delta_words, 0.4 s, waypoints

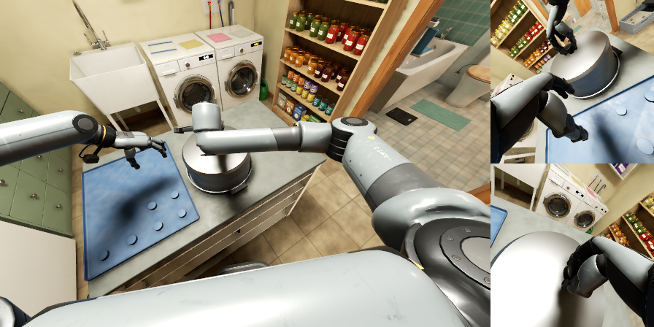R -121 468 451, 0 100 0, -4 0 100, 30, tips 17 22 123, 25 69 125, 6 69 125, -14 42 56. L -346 470 365, 0 100 0, -78 0 -63, 80, tips 17 1 123, 28 -94 125, 6 -95 125, -13 -40 66. Camera 644, 0 81 59, 100 0 0

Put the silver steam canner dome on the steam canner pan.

R right 0 tipaway 0 open 6t500497500i500503500m500503500r500500500 L away 1t500500500i500500500m500499500r500500499
